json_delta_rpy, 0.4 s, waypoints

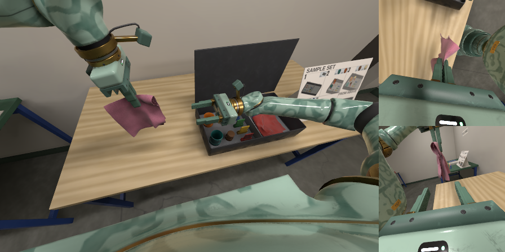R 393 -112 271, 2 100 -1, 100 -2 0, 62. L 405 65 358, 0 -13 -99, -100 2 0, 3. Base. Head -14 55. Camera 122 -18 604, 56 -14 -82, -24 -97 0

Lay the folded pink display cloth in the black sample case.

{"right": {"position": {"x": 11.7, "y": 114.7, "z": 34.3}, "rotation": {"roll": 0.1, "pitch": 0.5, "yaw": 0.0}}, "left": {"position": {"x": 0.1, "y": 0.2, "z": -0.1}, "grip": 0.00}, "base": {"forward": 0.2, "left": 0.0, "turn_left": 0.0}}
